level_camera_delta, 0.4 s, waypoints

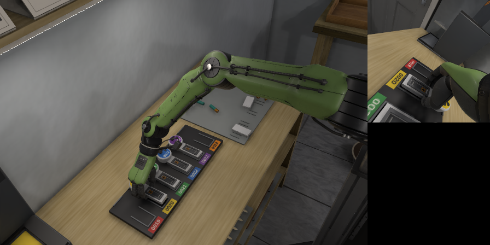R -167 876 590, 0 100 -1, -55 -1 -84, 28, tips 16 24 124, 24 67 126, 7 68 125, -11 43 56. Base. Camera 918, -4 70 72, 100 5 0

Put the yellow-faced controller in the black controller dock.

R500508500500504502485t503524493i498486496m499490496r500500500 B500500500
